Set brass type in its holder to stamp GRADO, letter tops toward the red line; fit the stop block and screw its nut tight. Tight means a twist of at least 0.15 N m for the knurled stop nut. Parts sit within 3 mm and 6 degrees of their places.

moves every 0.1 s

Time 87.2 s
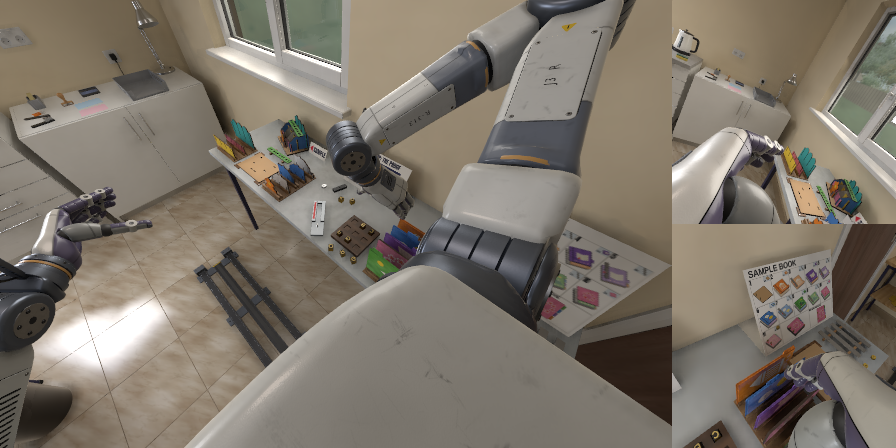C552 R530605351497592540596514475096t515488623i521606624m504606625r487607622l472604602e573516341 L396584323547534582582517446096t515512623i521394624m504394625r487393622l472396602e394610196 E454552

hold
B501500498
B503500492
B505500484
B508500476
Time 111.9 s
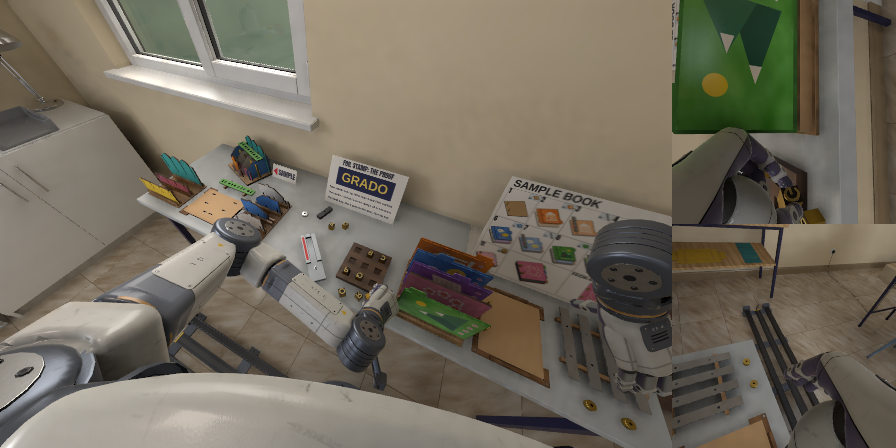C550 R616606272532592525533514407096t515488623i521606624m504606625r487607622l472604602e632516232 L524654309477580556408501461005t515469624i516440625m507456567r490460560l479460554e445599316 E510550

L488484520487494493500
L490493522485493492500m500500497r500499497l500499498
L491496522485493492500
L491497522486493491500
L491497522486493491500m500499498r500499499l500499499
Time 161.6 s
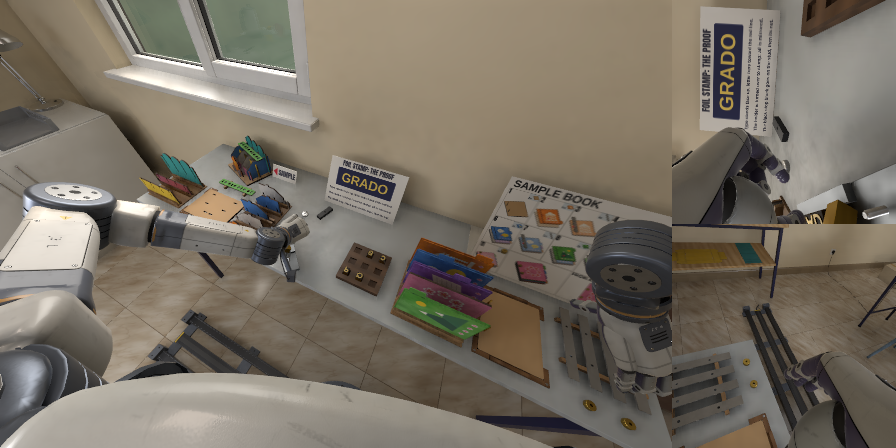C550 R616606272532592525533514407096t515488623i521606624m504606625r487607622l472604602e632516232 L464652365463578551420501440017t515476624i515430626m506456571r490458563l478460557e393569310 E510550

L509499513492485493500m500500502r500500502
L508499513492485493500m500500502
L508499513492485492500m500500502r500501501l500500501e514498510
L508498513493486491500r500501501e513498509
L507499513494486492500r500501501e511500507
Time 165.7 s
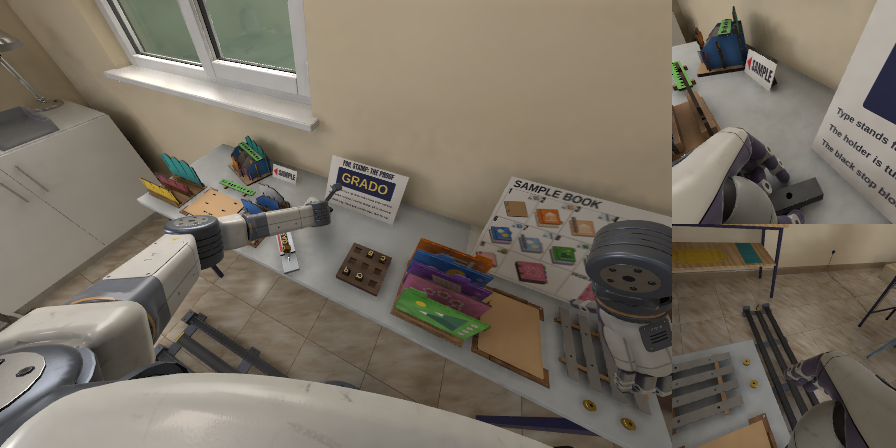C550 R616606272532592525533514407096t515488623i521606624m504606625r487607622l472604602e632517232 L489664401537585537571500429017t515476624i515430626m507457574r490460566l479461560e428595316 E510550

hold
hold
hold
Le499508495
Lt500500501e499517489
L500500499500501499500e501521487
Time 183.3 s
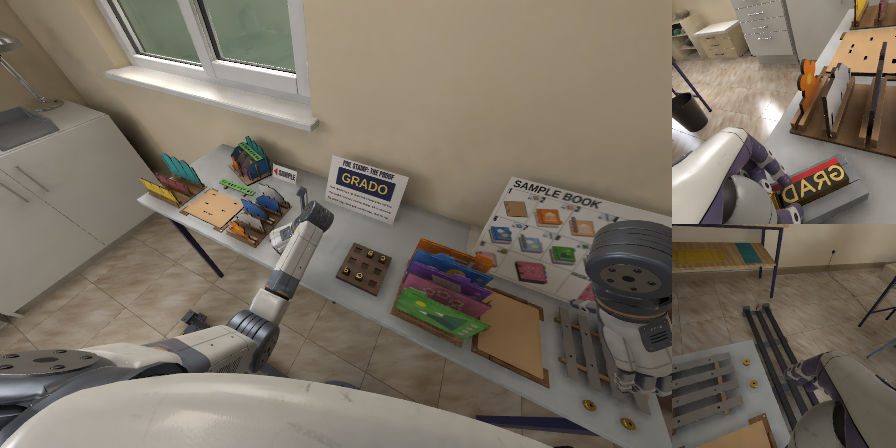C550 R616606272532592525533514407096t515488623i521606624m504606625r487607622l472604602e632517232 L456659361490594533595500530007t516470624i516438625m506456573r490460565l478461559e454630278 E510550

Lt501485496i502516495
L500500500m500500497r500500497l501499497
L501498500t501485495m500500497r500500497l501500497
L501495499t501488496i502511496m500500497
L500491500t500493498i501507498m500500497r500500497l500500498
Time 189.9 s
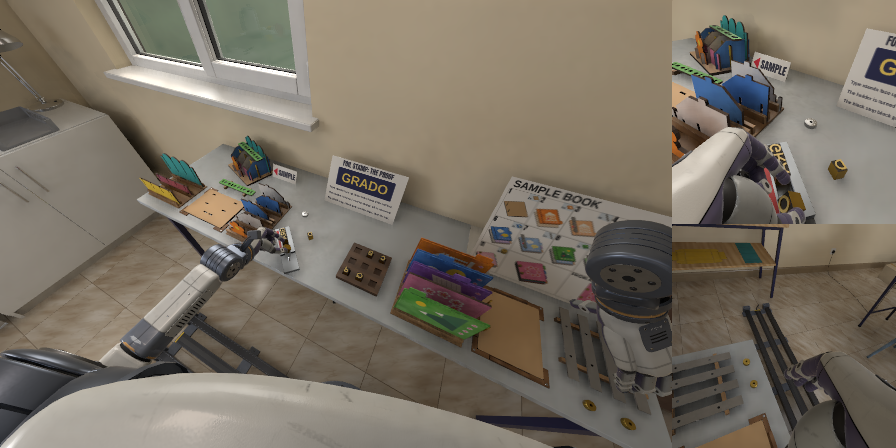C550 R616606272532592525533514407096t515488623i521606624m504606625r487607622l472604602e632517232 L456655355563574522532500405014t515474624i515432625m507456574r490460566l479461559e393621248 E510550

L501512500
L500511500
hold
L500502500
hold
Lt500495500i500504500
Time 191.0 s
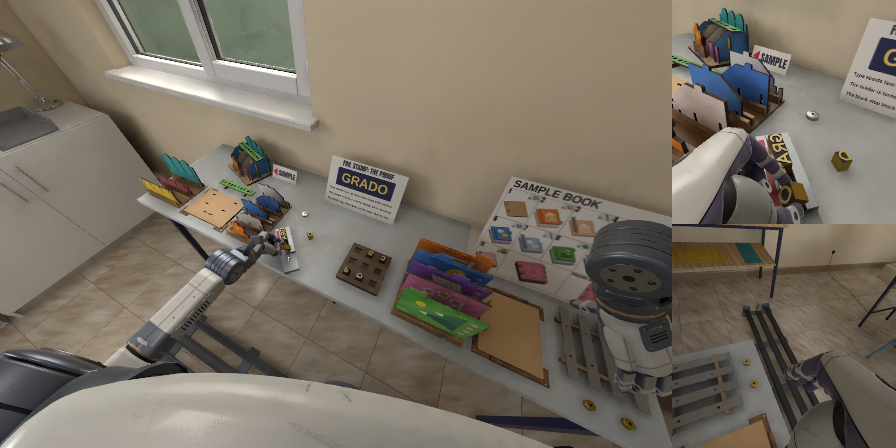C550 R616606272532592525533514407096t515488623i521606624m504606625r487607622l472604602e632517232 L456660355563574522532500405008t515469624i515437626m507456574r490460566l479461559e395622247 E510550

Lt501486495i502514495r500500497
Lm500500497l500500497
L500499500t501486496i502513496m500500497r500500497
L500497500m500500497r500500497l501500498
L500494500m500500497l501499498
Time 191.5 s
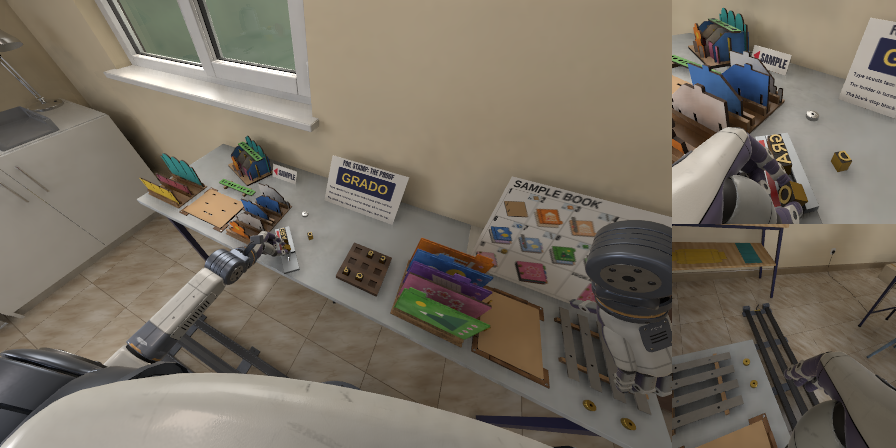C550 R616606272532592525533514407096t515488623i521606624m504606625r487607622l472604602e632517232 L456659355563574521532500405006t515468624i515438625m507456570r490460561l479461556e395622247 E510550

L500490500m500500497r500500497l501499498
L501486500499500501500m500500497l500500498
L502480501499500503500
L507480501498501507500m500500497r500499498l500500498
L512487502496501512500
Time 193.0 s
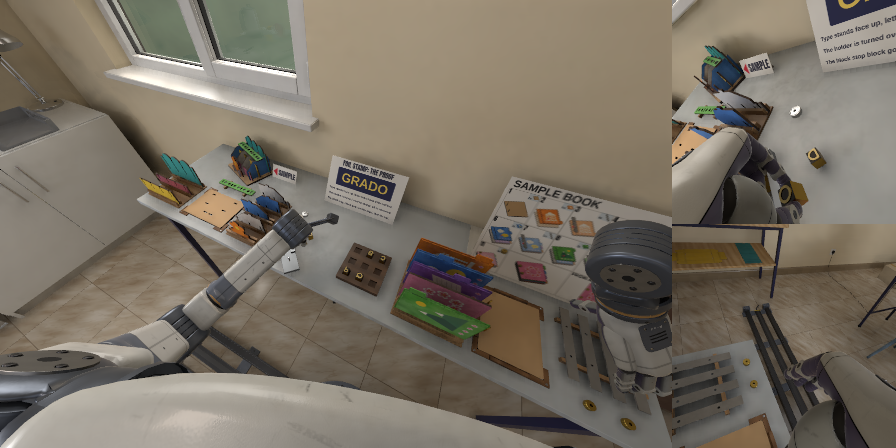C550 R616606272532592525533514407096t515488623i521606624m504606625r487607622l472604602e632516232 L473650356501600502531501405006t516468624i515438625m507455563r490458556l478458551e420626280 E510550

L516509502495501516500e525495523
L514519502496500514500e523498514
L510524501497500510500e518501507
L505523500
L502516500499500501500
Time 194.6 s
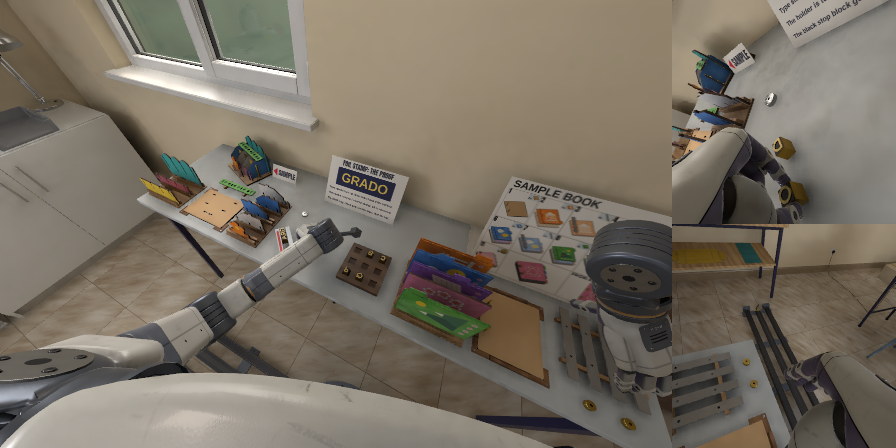C550 R616606272532592525533514407096t515488623i521606624m504606625r487607622l472604602e632516232 L479662357479598494531501405008t516469624i515437625m507455562r490457556l478458551e430626286 E510550

L500497500t500504500i500495500
L500489500
L499482500t500503500m500501503r500501502l500501501
L499487500t500503500m500501506r500501506l501503503
L500495500i500499500l500501504
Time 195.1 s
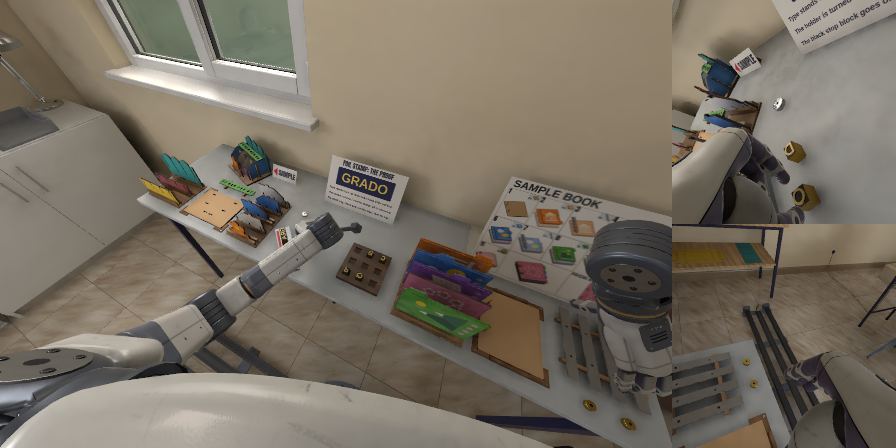C550 R616606272532592525533514407096t515488623i521606624m504606625r487607622l472604602e632517232 L479657357479598494531501405014t515473624i515432625m507456565r490459558l478459552e430625287 E510550

Lm499500506l500501503
Lm499500506r500500502l500499504
L500499500t500501500m499500506r500501504l501501505
L499491501501500497500t500496500i500504500m500500503l501501504
L499485504502500494500t500498500i500502500
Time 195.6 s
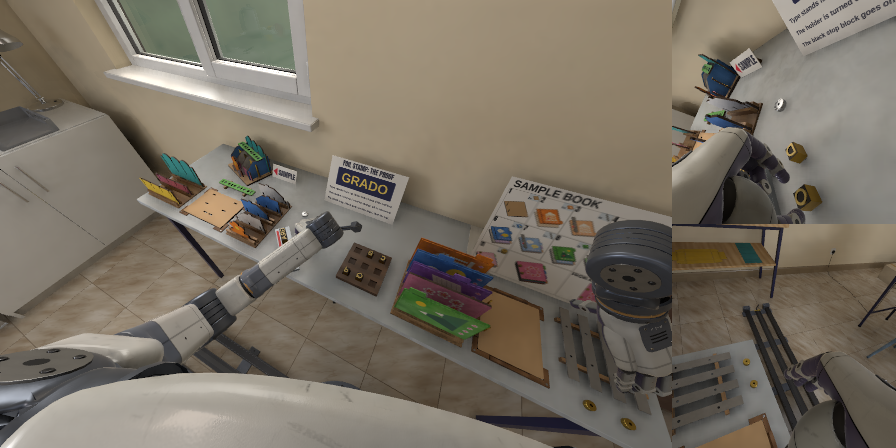C550 R616606272532592525533514407096t515488623i521606624m504606625r487607622l472604602e632517232 L479655357481598495531501405016t515474624i515431625m506456574r490460565l479461559e430625287 E510550

L497488507503500490500t500496499i500504499
L496494510505500485500t500502500i500499500
L496498511506500482500t500496499i500505499
L495500512506500482500t500491498i501510498m500500497r500500497l500500498e481501487
L495500511506500482500t501486497i502514496l501500497
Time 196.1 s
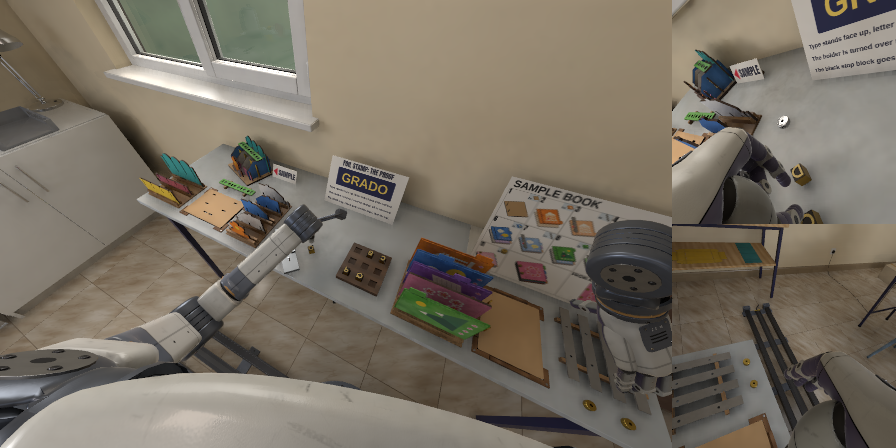C550 R616606272532592525533514407096t515488623i521606624m504606625r487607622l472604602e632517232 L478652363508600503531501405007t515469623i516438624m506456573r490460565l479461559e422626283 E510550

L495501512506500482500t499505501i499496501m500500501r500500501l500500501
L496501512506500482500t499509503r500500502l500500502
L496502511505500482500l500500502
L496504511505500483500t500504501r500499501
L496507510505499484500
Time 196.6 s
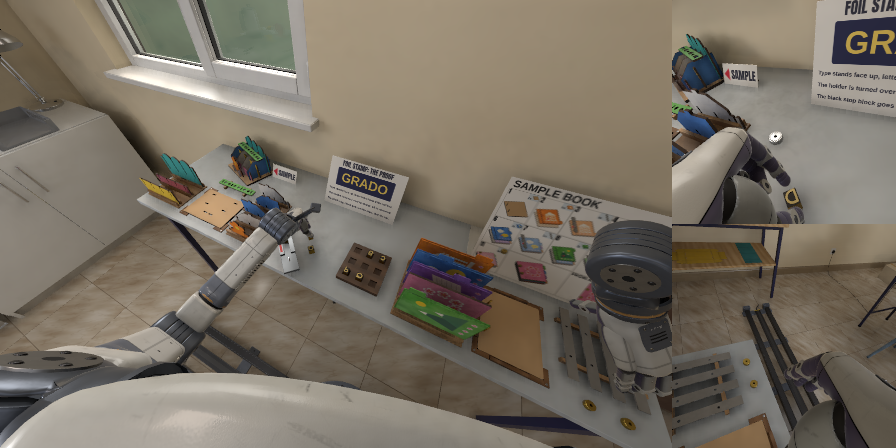C550 R616606272532592525533514407096t515488623i521606624m504606625r487607622l472604602e632517232 L477653370540591513531500405013t515473625i515434625m506456574r490460566l479461559e416627275 E510550

L497511507504499488500
L498514504503500493500i500499500
L500509502
hold
hold
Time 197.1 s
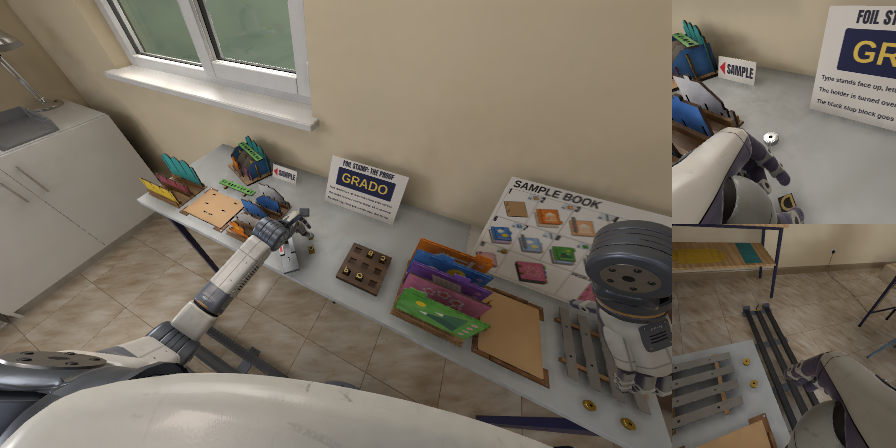C550 R616606272532592525533514407096t515488623i521606624m504606625r487607622l472604602e632517232 L477657372550585517531500405013t515473624i515434625m506456574r490459566l479461559e415628271 E510550

L500500500
L500501500
L500505500
L500509500
L499511500
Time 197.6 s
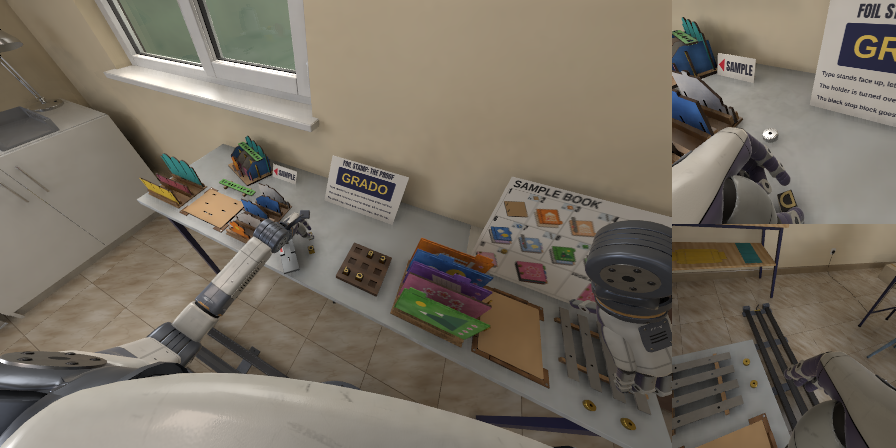C550 R616606272532592525533514407096t515488623i521606624m504606625r487607622l472604602e632517232 L477659372550585517531500405013t515473624i515434625m506456574r490459566l479461559e415628271 E510550

L499510500
L500506500
L500502500
hold
Lt500495500i500504500
hold
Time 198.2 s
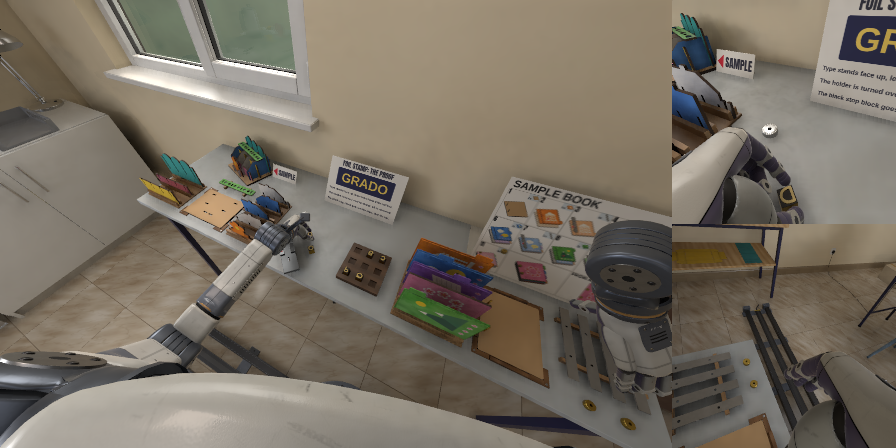C550 R616606272532592525533514407096t515488623i521606624m504606625r487607622l472604602e632517232 L477662372550585517531500405010t515471624i515435625m506456574r490459566l479461559e415629270 E510550

L500501500t500495500
Lt501500500i499500500
Lt501495498i501505498m500500499r500500499
Lt501489497i502511497m500500497r500500497l500500498
L500498500t501485495i502514495l501500497
L500486500i502513496m500500497r500500497
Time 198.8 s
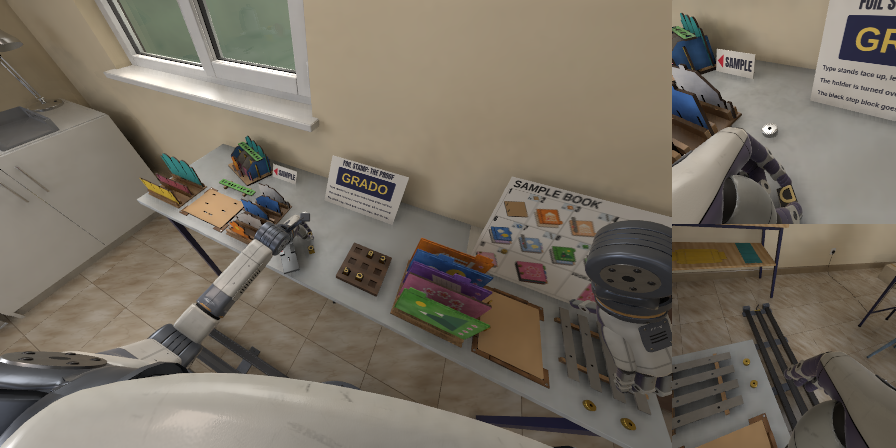C550 R616606272532592525533514407096t515488623i521606624m504606625r487607622l472604602e632517232 L477661372550585516531500405006t515468624i515438625m506456572r491460563l479461557e415629270 E510550

L499475499500497500500i502513496m500500497r499500497l501499497
L496475497500491500500m500500497e502501500
L494481495500486500500m500500497r500500497l500500498
L493489494500483500500t501487496m500500497r500499497l500500498
L493496494499482500500
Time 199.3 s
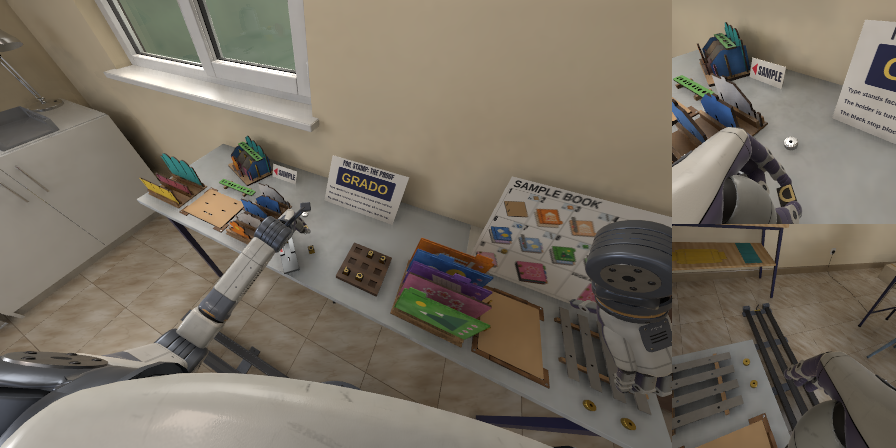C550 R616606272532592525533514407096t515488623i521606624m504606625r487607622l472604602e632517232 L474651370546585527551500414006t515467624i516438625m507456567r490459559l479460554e419630268 E510550

L493499494499481500500m500500497r500499497l500499498
L492500494500481500500
L493500494500481500500m500500497r500499498l500499498
L493500494500481500500e520506494
L493500494500482501500e513503499
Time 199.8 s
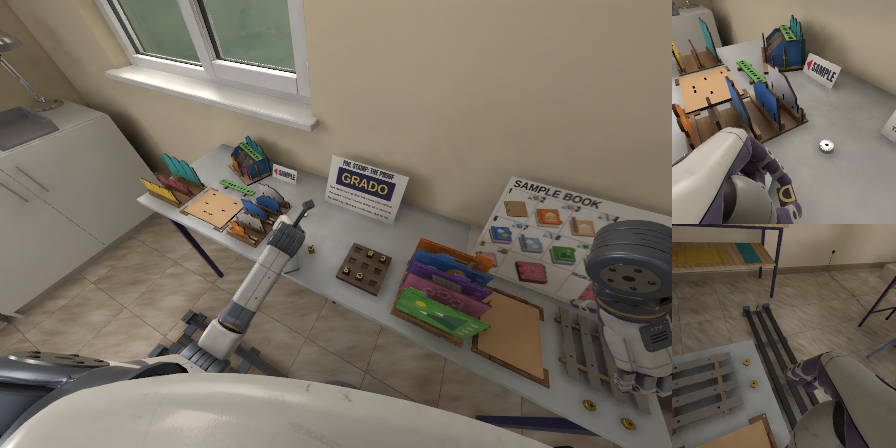C550 R616606272532592525533514407096t515488623i521606624m504606625r487607622l472604602e632516232 L469651367534585541578499437006t515467624i516438625m507456563r490458556l478459551e430635263 E510550

L494501494500482501500e507500504
L494500495500481500500e504498508
L493500495500481500500e504498510
L493500495500482500500e504498511
L493500495499482500500e505498512
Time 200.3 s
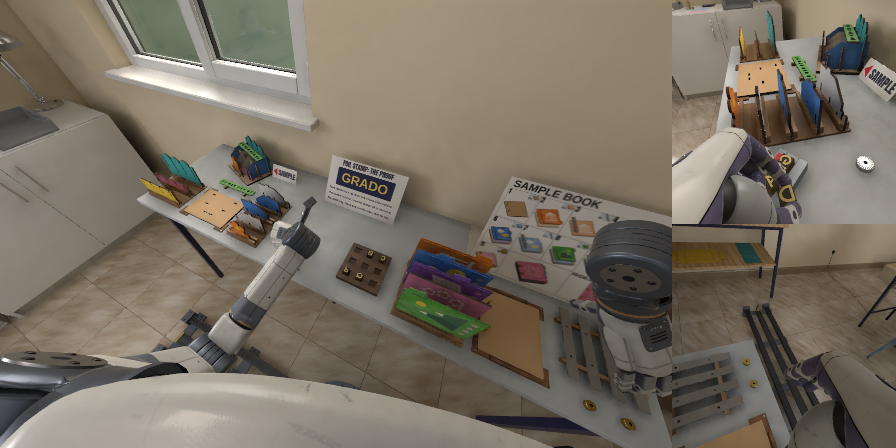C550 R616606272532592525533514407096t515488623i521606624m504606625r487607622l472604602e632516232 L465651365517585550595500468006t515467624i516438625m507456563r490458556l478459551e433634267 E510550

L493500495499482500500e511499510
L494500495500482500500e517500506
L494500496500482500500
L493500496499482501500
L493500495499481501500
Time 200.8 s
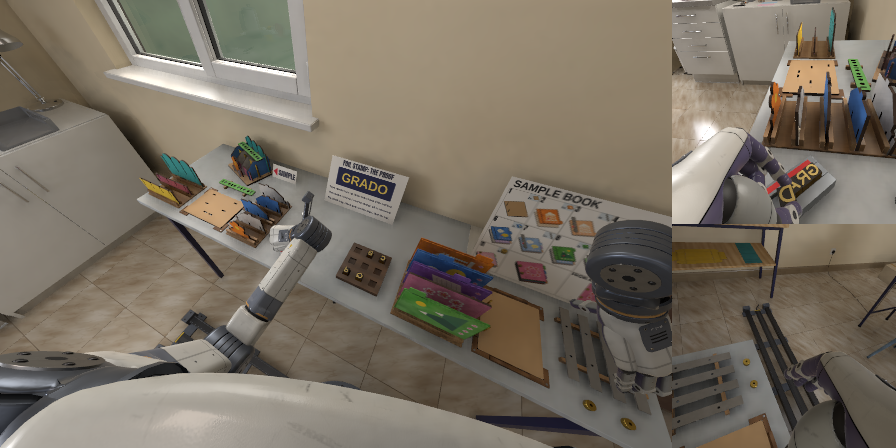C550 R616606272532592525533514407096t515488623i521606624m504606625r487607622l472604602e632516232 L460651362499585553600500502006t515467624i516438625m507456563r490458556l478459551e441634270 E510550

L494500496500482500500
L494502496500483500500
L494505496500484500500
L496509497500488500500
L498512499500493500500
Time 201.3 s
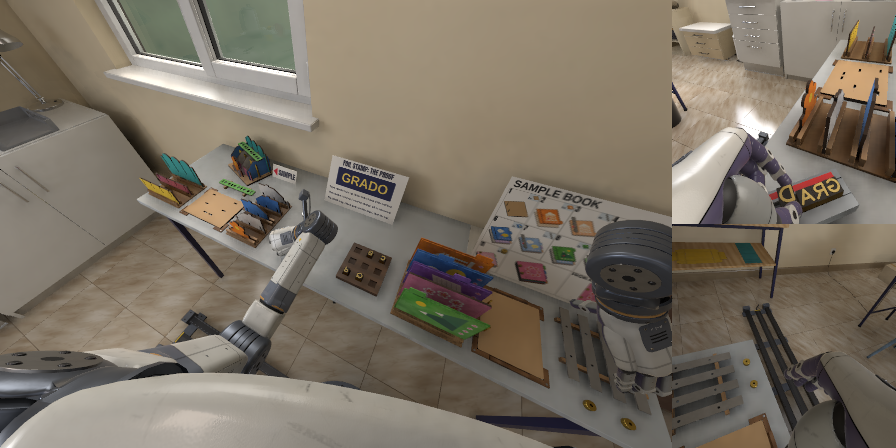C550 R616606272532592525533514407096t515488623i521606624m504606625r487607622l472604602e632516232 L457654360485585551596500529006t515467624i516438625m507456563r490458556l478459551e450633273 E510550

L499508500
hold
hold
L501501501498497502500
L502503502497495503500
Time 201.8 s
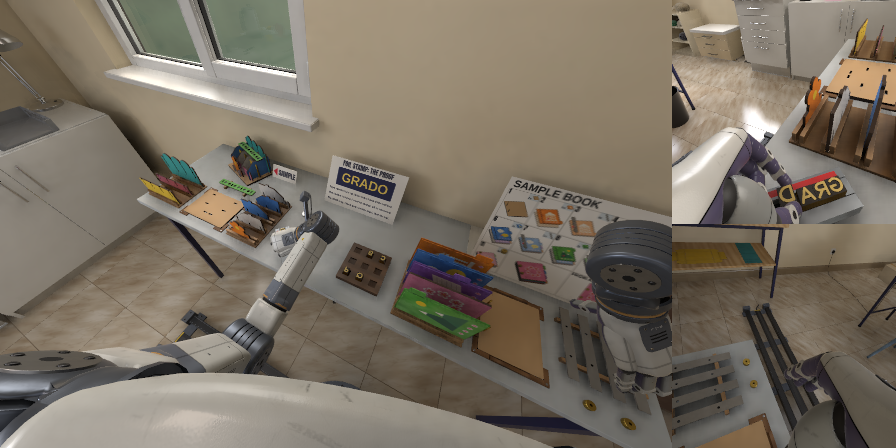C550 R616606272532592525533514407096t515488623i521606624m504606625r487607622l472604602e632517232 L457656361481585548594502533006t515467624i516438625m507456563r490458556l478459551e452632274 E510550

L501504502498497502500
L500505501499499501500
L499506501
L499505501
L499504502
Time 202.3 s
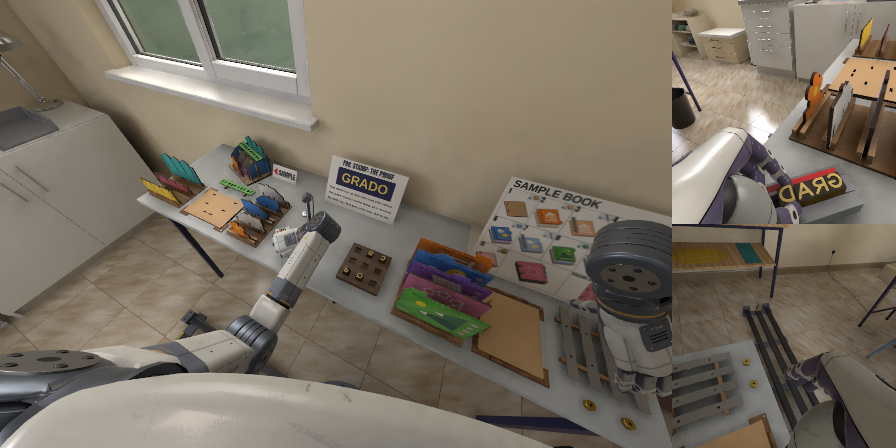C550 R616606272532592525533514407096t515488623i521606624m504606625r487607622l472604602e632516232 L457659361479586547594504535006t515468624i516438625m507456563r490458556l478459551e453632275 E510550

L499502503
hold
hold
Lt502491498i502511497m500499500r500499499l500499500
Lt501497499i501504499r500499500
Lt500501500i500499500m500501500r500501500l500501500
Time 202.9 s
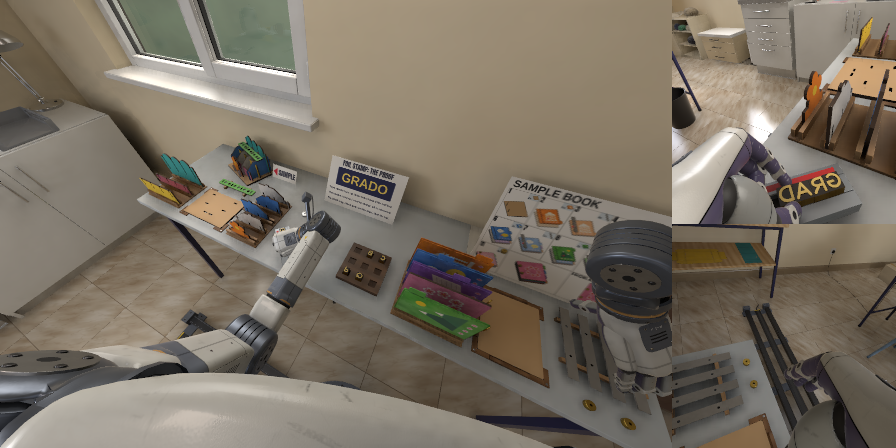C550 R616606272532592525533514407096t515488623i521606624m504606625r487607622l472604602e632517232 L456659362479586547594504535007t515468624i516437625m507455563r490457556l478458551e453632276 E510550

L500499501t500503500i500497500m500501500r500501500l500501500
L500490501499502500500t500505500i500496500
L501481501498505499500
L501483500496510499500t500504500m500500503r500501502l501500501
L502490499494514499500i499498500m500500506r500501504l501501505
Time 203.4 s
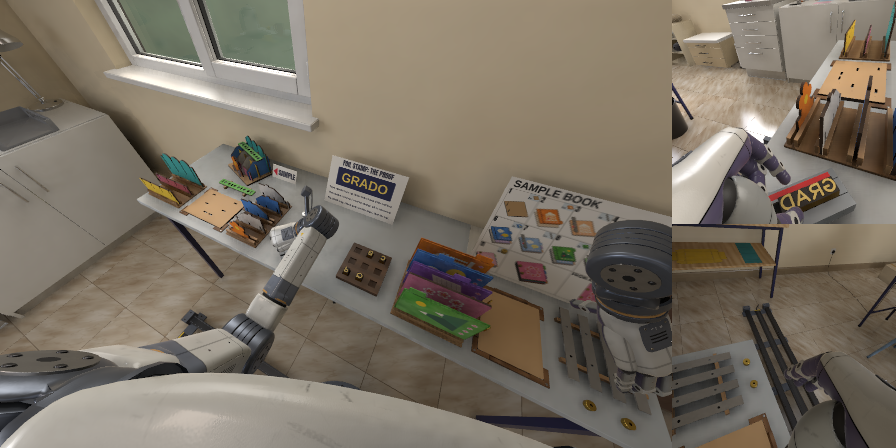C550 R616606272532592525533514407096t515488623i521606624m504606625r487607622l472604602e632516232 L457652362485588545597504524014t514473624i516433625m507456565r491459557l478459552e452632276 E510550

L503496500492516498500t500502501m500500508r500501507l500500504
L503499500492517498500l500501503
L502500500492517499500m500500502r500500504l500500502
L503500500492517500500t501501500m499500502
L503499500492516500500m499500502r500500502l500500502
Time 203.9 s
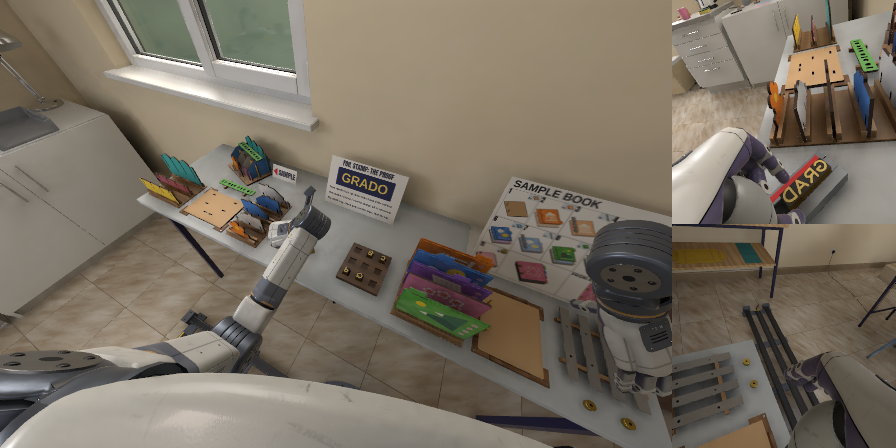C550 R616606272532592525533514407096t515488623i521606624m504606625r487607622l472604602e632516232 L459652361499594533600503492016t515475624i515431625m506457572r491460564l478460557e445632275 E510550

L503499500492516501500r499500502
L503500501492517501500m500500502l500500502
L504500501492517501500
L504499501493517502500e486497505
L504499500493517503500
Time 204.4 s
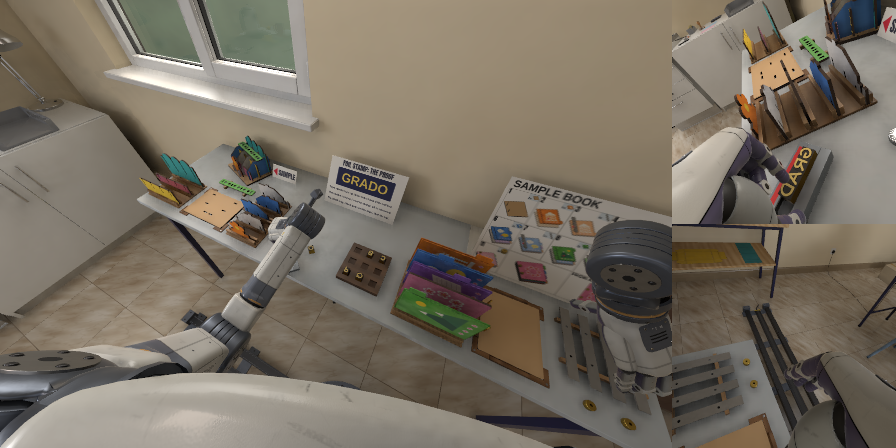C550 R616606272532592525533514407096t515488623i521606624m504606625r487607622l472604602e632517232 L461652361504598518592503461017t515476624i515431625m506457574r490460566l478460559e439631276 E510550

L504500500493517503500
L505500500493517503500l501501501
L505500501493516504500
L505500501493516505500
L505500500494517505500
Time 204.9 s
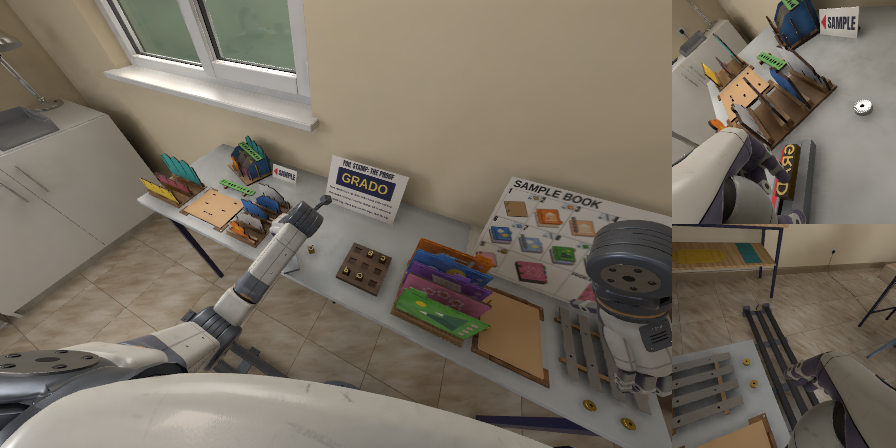C550 R616606272532592525533514407096t515488623i521606624m504606625r487607622l472604602e632516232 L464652361500600504575503434017t515476624i515431625m506457574r490460566l479461560e434630279 E510550

L505500500494517505500
L505500500494517505500
L505500500495517506500e489494507
L505500499495517506500e489494507
L506500499496517506500e491495506
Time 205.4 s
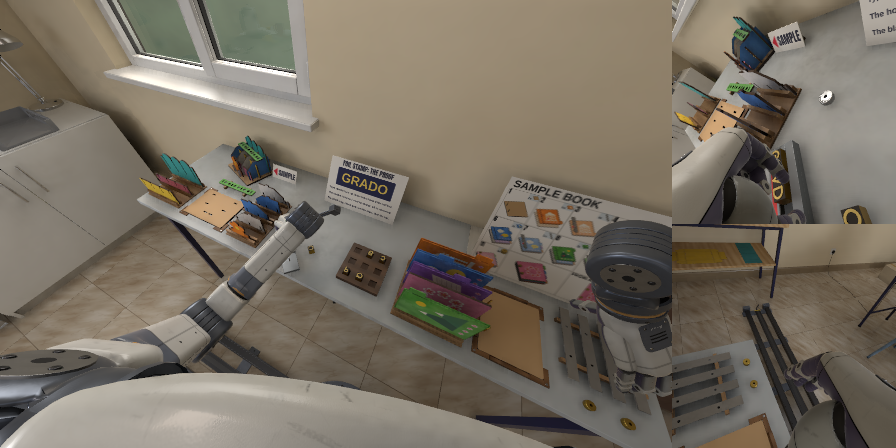C550 R616606272532592525533514407096t515488623i521606624m504606625r487607622l472604602e632516232 L466652360488599496549502413017t515476624i515431625m506457574r490460566l479461560e428627283 E510550

L506500499496517507500
L506500499497517507500
L506500499497517507500
L505500499497517507500
L505500499498517508500
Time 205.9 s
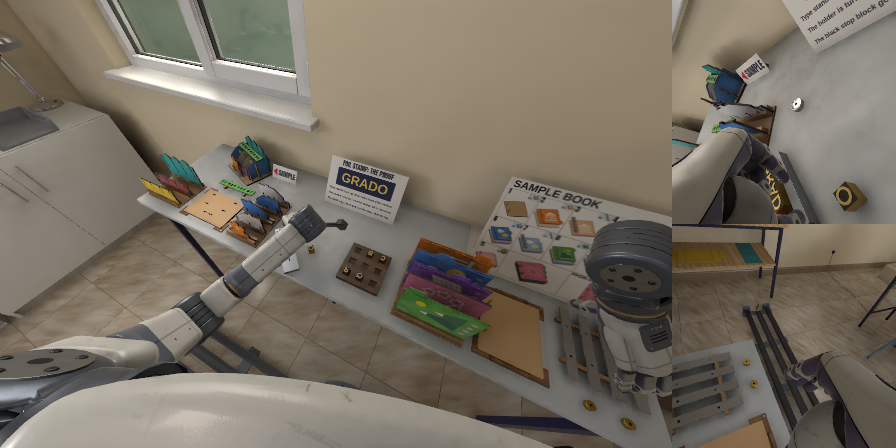C550 R616606272532592525533514407096t515488623i521606624m504606625r487607622l472604602e632516232 L469652360473596496518501402017t515476624i515431625m506457574r490460566l479461560e424625285 E510550

L505501498499517508500
L506501498499516507500
L506500498500516507500
L506500498500517508500
L505501497500517508500
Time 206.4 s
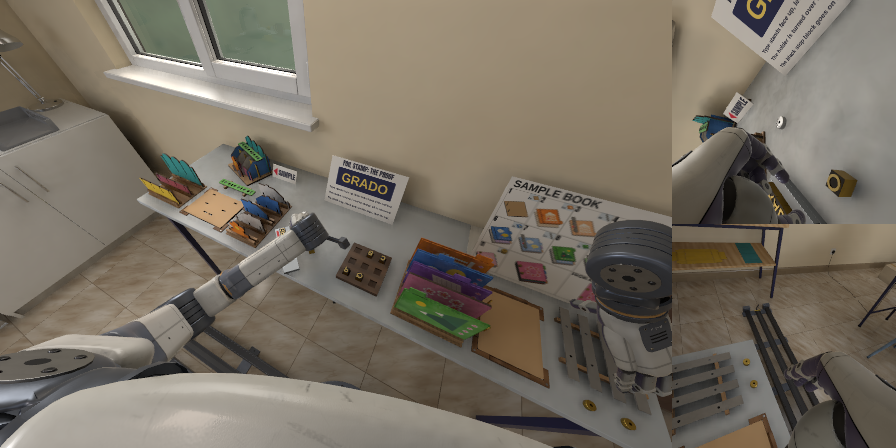C550 R616606272532592525533514407096t515488623i521606624m504606625r487607622l472604602e632516232 L471652359459591507486501401017t515476624i515431625m506457574r490460566l479461560e420622287 E510550

L505501497501517508500e487493503
L505501497502517508500
L505501498502517507500
L505501497503517507500
L504500497503517507500
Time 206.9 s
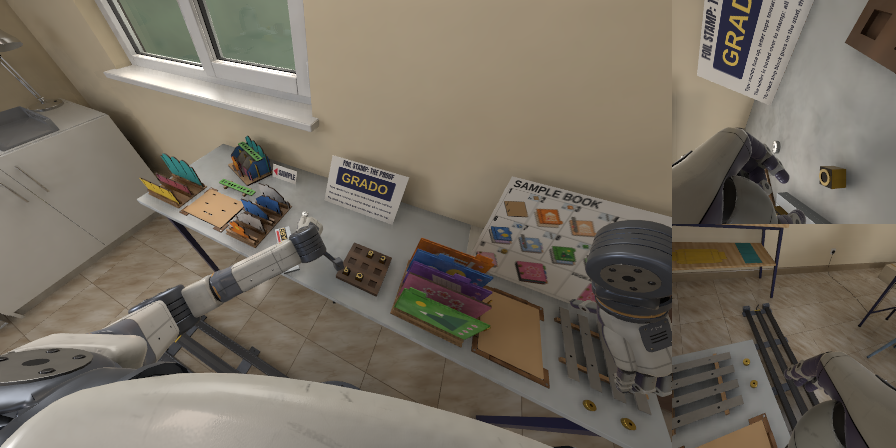C550 R616606272532592525533514407096t515488623i521606624m504606625r487607622l472604602e632517232 L474652358451583525456501410017t515476624i515431625m506457574r490460566l479461560e413619287 E510550

L504501497503517507500
L504501497504518506500
L504501496505517506500
L504501496505517506500
L503501497505517506500
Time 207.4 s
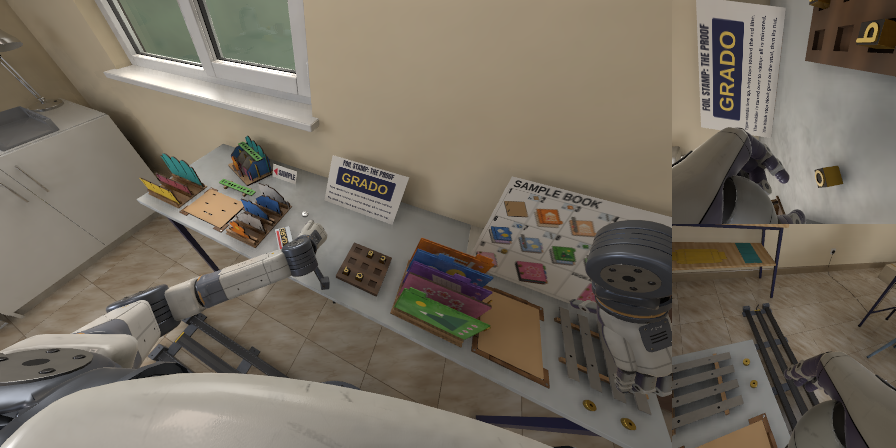C550 R616606272532592525533514407096t515488623i521606624m504606625r487607622l472604602e632517232 L476652357453574548429500430017t515476624i515431625m506457574r490460566l479461560e405616286 E510550

L503502497506517505500
L503501497506517505500
L502501496506517505500e483488499
L502502497507517504500e483487498
L502504498507517503500
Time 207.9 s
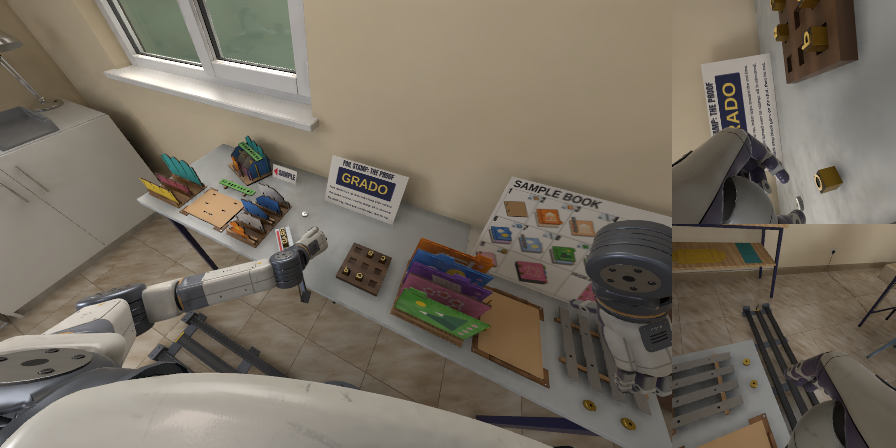C550 R616606272532592525533514407096t515488623i521606624m504606625r487607622l472604602e632517232 L478653356466563570410500456017t515476624i515431625m506457574r490460566l479461560e397610285 E510550

L502507497506515503500
L501511498504511502500
L501514499503506501500
L500510500501503500500
hold
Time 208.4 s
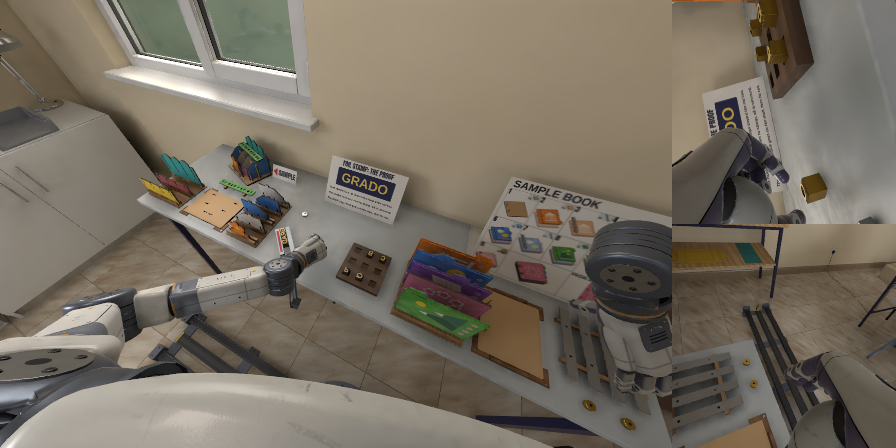C550 R616606272532592525533514407096t515488623i521606624m504606625r487607622l472604602e632517232 L479658356475558578405500470017t515476624i515431625m506457574r490460566l479461560e393609282 E510550

L500500500
hold
L500501500
L500505500
L500510500
L501511500501499500500
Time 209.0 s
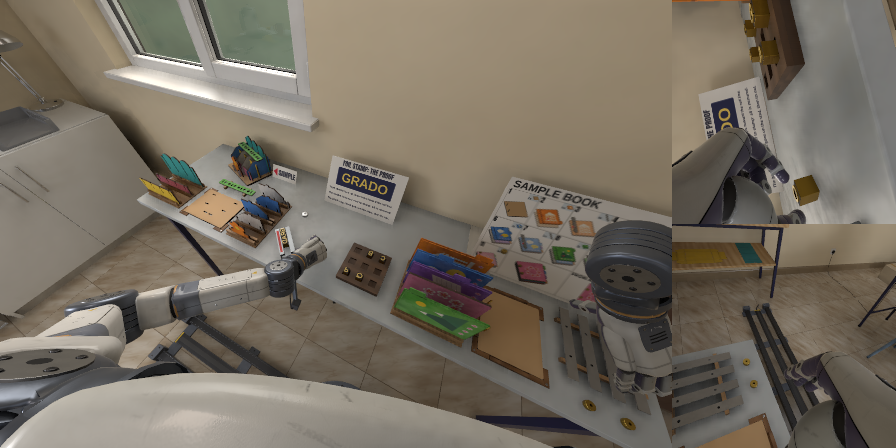C550 R616606272532592525533514407096t515488623i521606624m504606625r487607622l472604602e632517232 L479660356475558578405500470017t515476624i515431625m506457574r490460566l479461560e394610282 E510550

L500510500
hold
L500502500
hold
Lt500495500i500505500
hold
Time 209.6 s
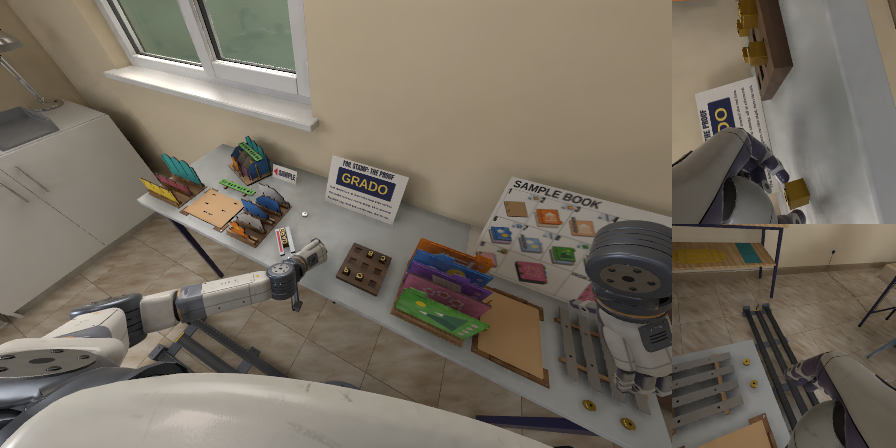C550 R616606272532592525533514407096t515488623i521606624m504606625r487607622l472604602e632517232 L479662356475557578405500469016t515475624i515431625m506457574r490460566l479461560e395611281 E510550

Li500505500
Lt500496500i501505500
Lt500496500i501505500
hold
Lt500496499i500505499
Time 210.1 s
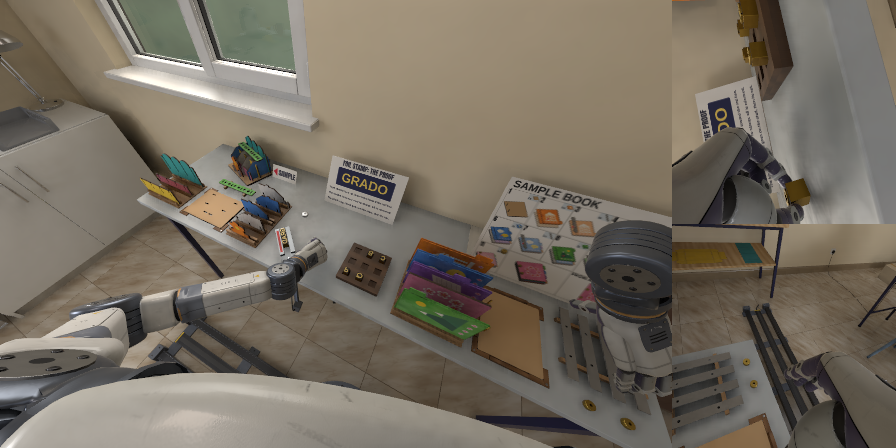C550 R616606272532592525533514407096t515488623i521606624m504606625r487607622l472604602e632517232 L479662356475557578405500469008t515470625i516437626m506457574r490460566l479461560e395611281 E510550

Lt500490497i501510497m500500497r500500497l500500498
Lt501485495i502515494l501500497
Lm500500497
L499494500t501484495i502516494m500500497r500500497l501499497
L498482500m500500497
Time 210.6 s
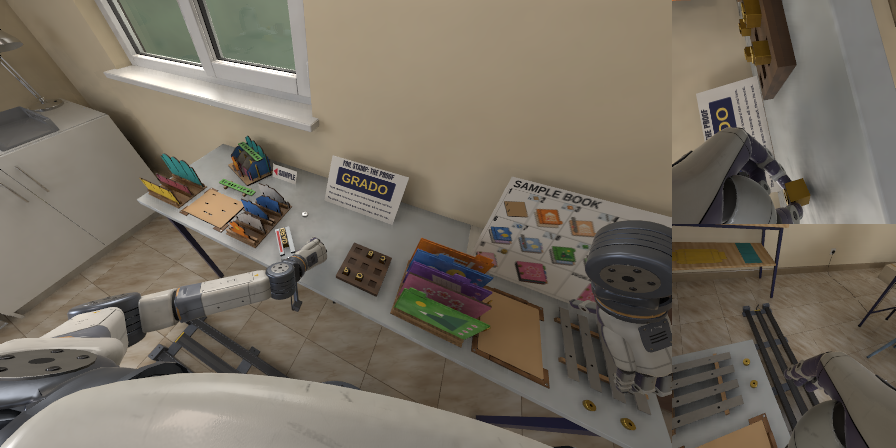C550 R616606272532592525533514407096t515488623i521606624m504606625r487607622l472604602e632517232 L479661356474557578405500469006t515469624i515439625m506457570r490460562l479461556e394611281 E510550

L489475499i502515495m500500497r500500497l500500498
L474476498m500500497r500499497l500500498
L462484498
L457495498m500500497r500499497l500499498e469471487
L464505498
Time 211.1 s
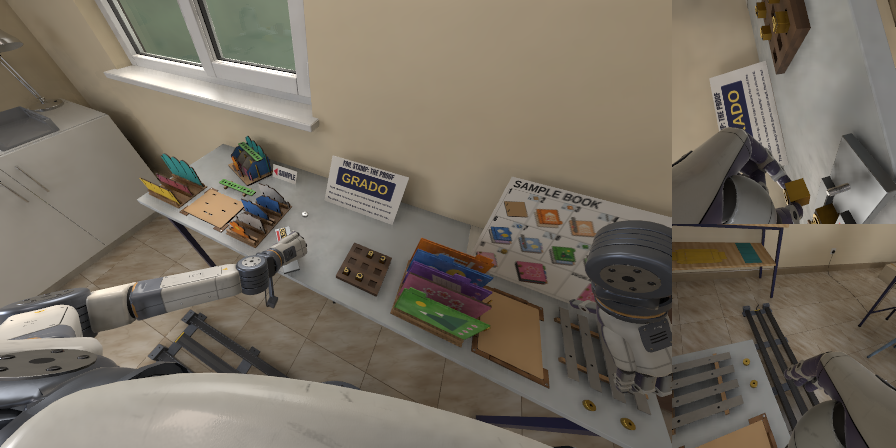C550 R616606272532592525533514407096t515488623i521606624m504606625r487607622l472604602e633517232 L462653355475557578405500469006t515468624i515439625m506456566r490459558l478460553e382599278 E510550

L478511499
L491511499m500499498r500499498l500499499
hold
hold
hold
L500502500
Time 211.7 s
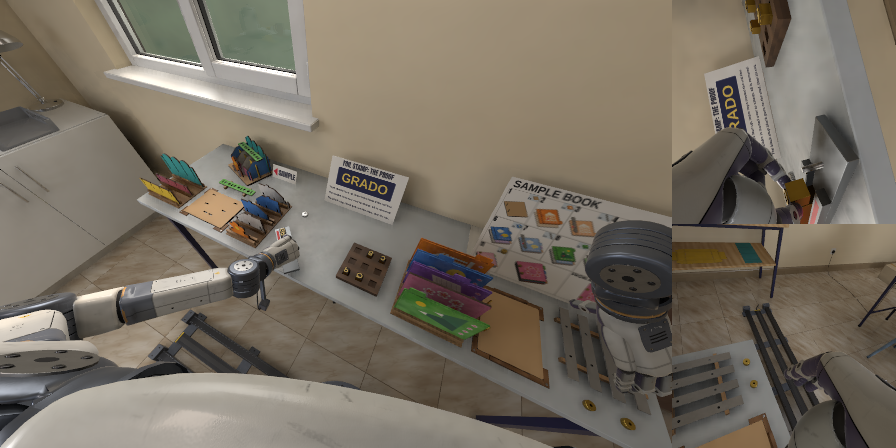C550 R616606272532592525533514407096t515488623i521606624m504606625r487607622l472604602e632517232 L458656355475557578405500469006t515468624i515439625m506455563r490458556l478459551e379597275 E510550

L500504501
L500505501
L500506501501500500500
L500506501
L499506501
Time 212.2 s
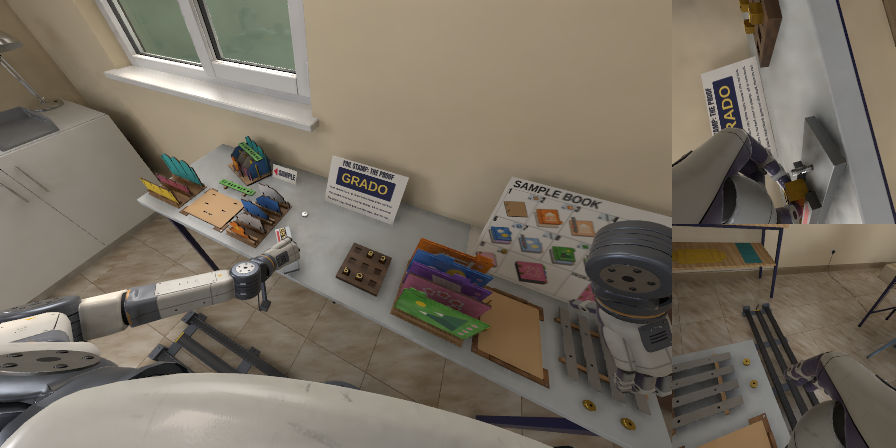C550 R616606272532592525533514407096t515488623i521606624m504606625r487607622l472604602e632517232 L458659355475557578405500469006t515468624i515439625m506455563r490458556l478459551e380599274 E510550

L499503502
L499502503
hold
L499501501
hold
hold
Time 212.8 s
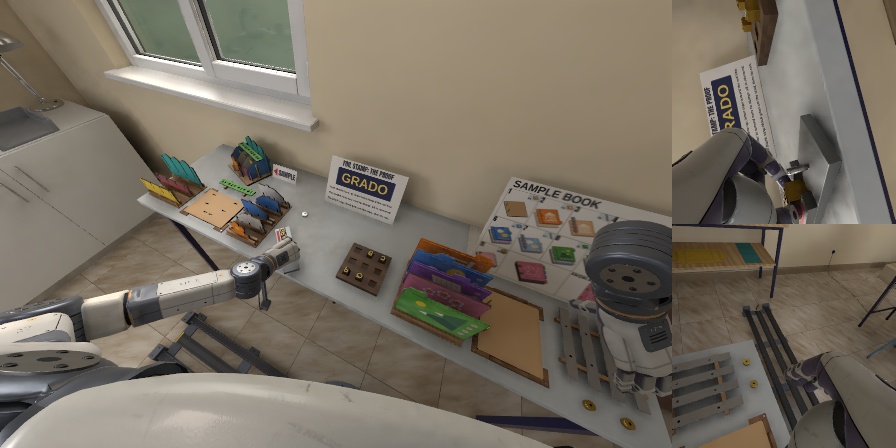C550 R616606272532592525533514407096t515488623i521606624m504606625r487607622l472604602e632517232 L458660356475557579405500469006t515468624i515439625m506455563r490458556l478459551e380600275 E510550

R506502488499502500500 Lt501492498i501508498r500499500
R513503475499504500500 Lt500501500i500501500r500500499
R517505464499505499500e497493465 Lt500502500i500498500r500501500
R520506458498506499500e486475469 Lt500504500i500496500r500501500
R522505454498507499500e480467471 L499499502t500507500i500493500m500500502r500501502l500500502
